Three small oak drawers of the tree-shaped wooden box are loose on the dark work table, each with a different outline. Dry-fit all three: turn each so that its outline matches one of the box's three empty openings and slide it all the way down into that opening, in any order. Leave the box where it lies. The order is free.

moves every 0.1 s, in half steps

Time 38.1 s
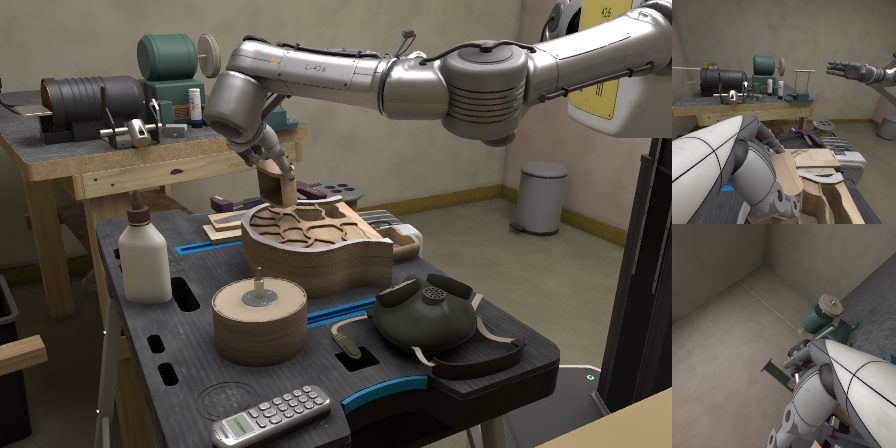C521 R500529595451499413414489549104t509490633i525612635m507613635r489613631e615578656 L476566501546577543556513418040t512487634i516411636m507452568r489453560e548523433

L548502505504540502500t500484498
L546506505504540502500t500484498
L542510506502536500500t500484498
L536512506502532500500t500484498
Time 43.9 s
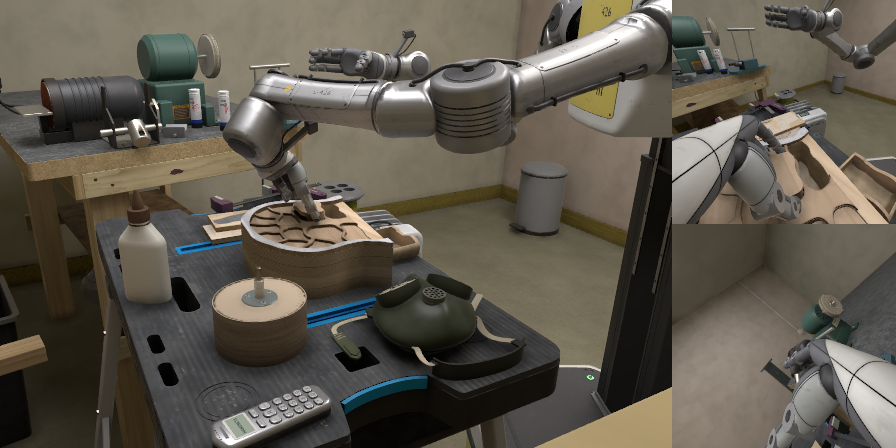C521 R500529596451499413414489549104t509490633i525612635m507613635r489613631e615577656 L490588506548587510523499403042t512488634i516408636m507452568r489453560e547530441

Lt498510500m500501506r500503506
Lt498510500m500500506r500503507
Lt499509500m500500507r500502507
Lt499507500m500500506
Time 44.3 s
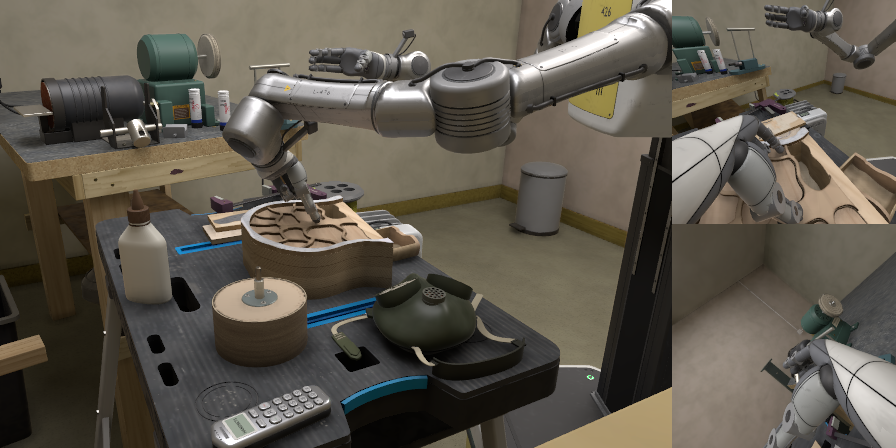C521 R500529596451499413414489549104t509490633i525612635m507613635r489613631e615577656 L489588506548587510523499403051t511495634i516403636m507452575r489456568e547530441

Lr500500503
Lm500500502
hold
R502496498
R502488498e496490500 L504492496t500502499m500500501e498490504
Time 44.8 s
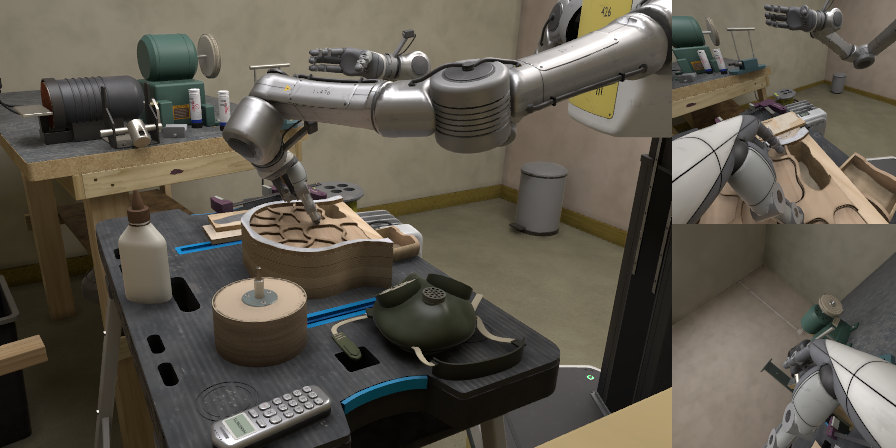C521 R500529596451499413414489549104t509490633i525612635m507613635r489613631e615577656 L489588506548587510523498403054t511498634i516403636m507453580r489456571e547530441

R502472498e496474500 L504476496t500501499e498474504
R504456498e494460500 L504456498t500498500e498460504
R504444498e492456498 L504444500t501496501e498456504
R504446498e492454498 L504446500e496456506
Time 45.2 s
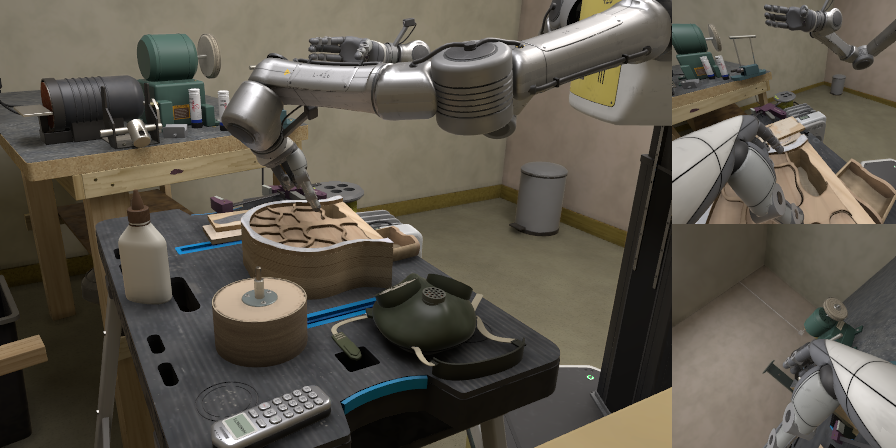C521 R500521595451499413414489549104t509490633i525612635m507613635r489613631e614570656 L490580506548587510523499403054t511498634i516403636m507453580r489456571e547522440

R502454498e494454500 L502454500e496456508
R502458498e496458500 L502458500t500499500e496458508
R502466500e500460498 L502466500e497464510
R502480500e504470498 L502480498e499476512
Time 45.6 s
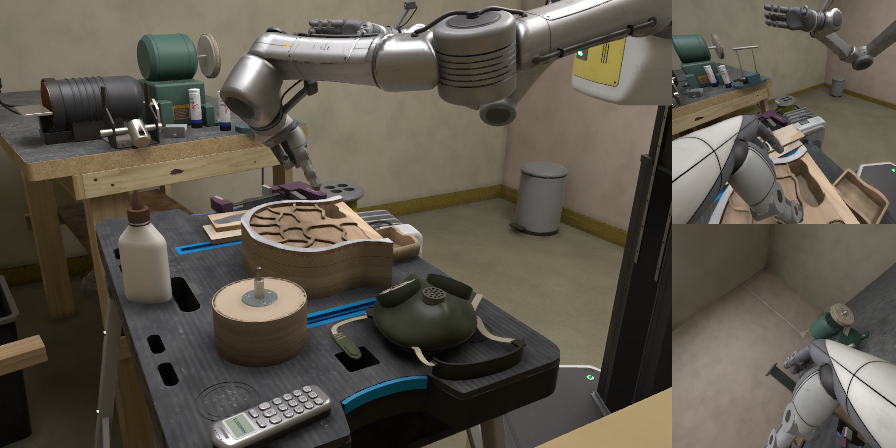C521 R500512595451499413414489549104t509490633i525612635m507613635r489613631e614561656 L490571506548587510523499403051t511495634i516403636m507453580r489456571e547513440

Re502486500
hold
hold
hold
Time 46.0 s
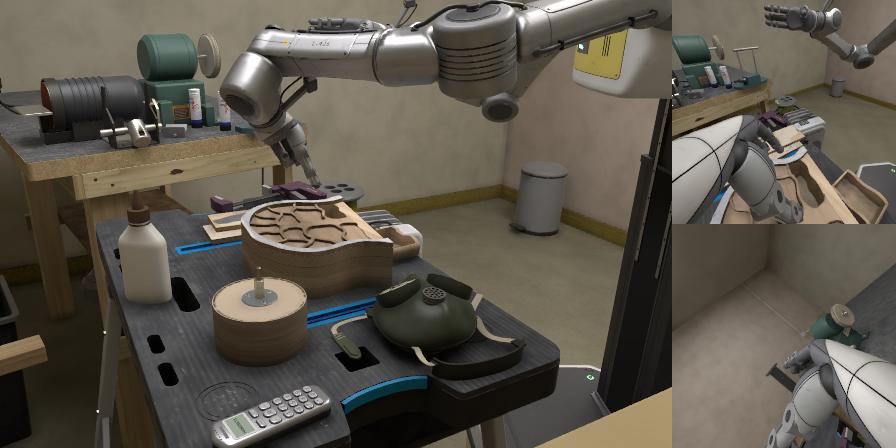C521 R500512596451499413414489549104t509490633i525612635m507613635r489613631e615560656 L489571506548587510523499403051t511495634i516403636m507453580r489456571e547512441

L512496501498498506500t500503500i500498500
L522498503497496512500t499506500i500494500
L536500504493496518500t499509500i500491500
L546502507491494525500t498510499i500490499
